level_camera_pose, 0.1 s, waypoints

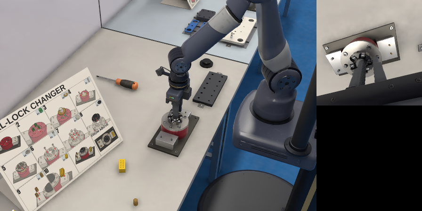R 73 975 1076, 0 100 0, 41 -1 91, 18. Base. Camera 1069, 0 66 75, 100 0 0
R518744519500600500541499591018 B500500500

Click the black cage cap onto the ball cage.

R521739527500600500542500591058
